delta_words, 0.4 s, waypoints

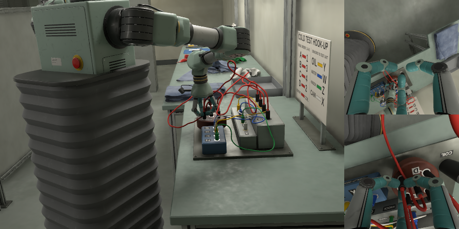R 103 475 1495, 5 100 5, 76 -7 65, 10, tips 0 -12 132, 12 7 132, -11 7 132. L -253 150 1715, 12 97 23, -7 -22 97, 22, tips 0 19 133, 16 -9 133, -17 -10 133. Base. Camera 561, -2 29 96, 100 8 0

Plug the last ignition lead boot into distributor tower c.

R left 1 near 2 tipaway 0 open 11t500494500i504503500m495502500 L right 0 open 1i500500500m500500500 B500500500
